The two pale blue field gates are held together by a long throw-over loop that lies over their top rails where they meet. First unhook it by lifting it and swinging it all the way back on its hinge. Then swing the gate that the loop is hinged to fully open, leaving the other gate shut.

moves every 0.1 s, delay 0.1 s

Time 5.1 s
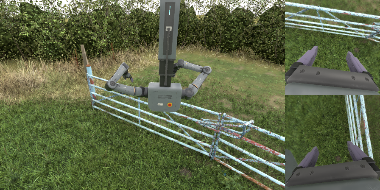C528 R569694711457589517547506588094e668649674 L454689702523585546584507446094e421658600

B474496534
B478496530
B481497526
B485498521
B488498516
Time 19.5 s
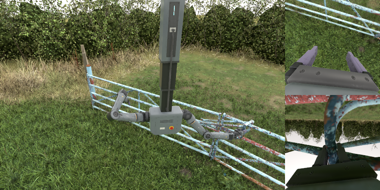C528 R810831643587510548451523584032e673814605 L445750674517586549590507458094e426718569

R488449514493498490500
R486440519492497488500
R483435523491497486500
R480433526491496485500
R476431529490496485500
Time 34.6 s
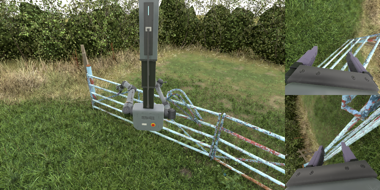C528 R554751801505565576531571437056e566777706 L396781822442575531486453587094e457721721

B525563460
B524562461
B523559463
B521555465
B520552468
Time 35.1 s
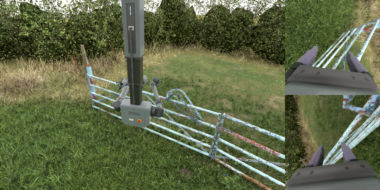C528 R548751811516565574522571433056e546777716 L395781855447575539499453588094e441721746

B518547471
B515540475
B512533479
B510526483
B507518488
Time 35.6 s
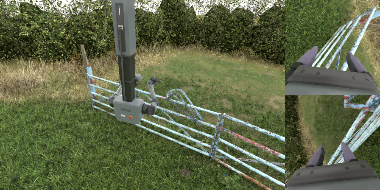C528 R546751817522565573516571431056e535777723 L397781874450575543506453588094e433721763

B504510494
B501505498
B499507496
B497514492
B496523487
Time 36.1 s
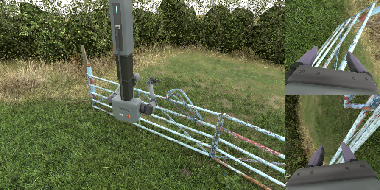C528 R546751818524565572514571431056e532777723 L399782878452575545509453588094e431721766

B496532482
B495540477
B494547473
B493552471
B493557468
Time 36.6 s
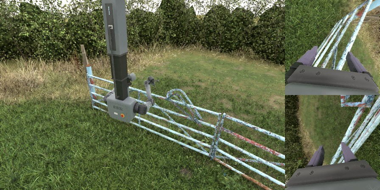C528 R538751815530565570509571430056e515777723 L397781888455575548516453587094e418721774

B493562465
B493565463
B492567462
B492568462
B492567462
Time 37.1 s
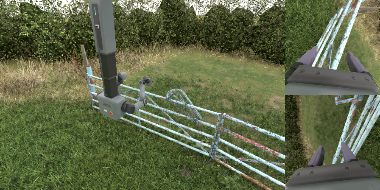C528 R525751814539565565499571430056e489777725 L395781905462575554528453584094e400721790

B493566462
B493564463
B493561465
B493556468
B494551471
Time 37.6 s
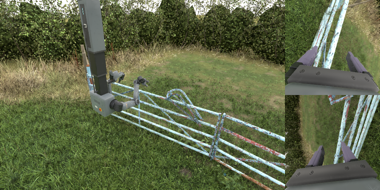C528 R511751813549565558488571431056e464777730 L396781924471575559541453579094e386721807

B494545475
B495537479
B496530483
B497522487
L501500499 B498513492
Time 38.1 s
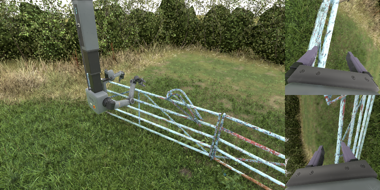C528 R503751814553565554482571432056e451777735 L398781933476575561547453575094e378721817

B499505497
hold
hold
hold
hold
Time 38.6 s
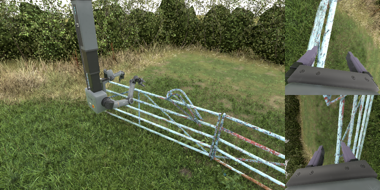C528 R503751814553565554482571432056e450777735 L398781933476575561547453575094e378721818

L501512500
L502526499e507516500
L502537498e510523500
L503541499500501500500e509525501
L503545499e507526503
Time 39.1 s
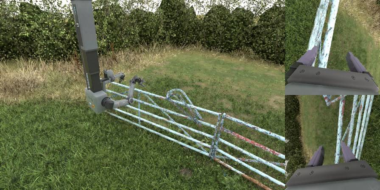C528 R503751814553565554482571432056e450777735 L399796933477575562547454575094e381730818

L502546500e504525504
L500541505
L497535511
L493527513
L492520511
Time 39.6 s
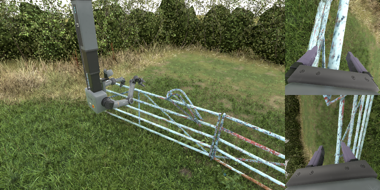C528 R503751814553565554482571432056e450777735 L399816936477575561548454575094e380744824

L494511504
L494505497
L496500494500501501500e507498492
L497499494498501501500
L496500494497501501500
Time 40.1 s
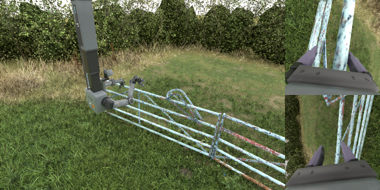C528 R503750814553565554482571432056e450777735 L396820937477575562548454574094e381745824

L495501493498501501500
L494501491498501501500
L494502489497501501500
L492502487497500501500
L491502485497501501500
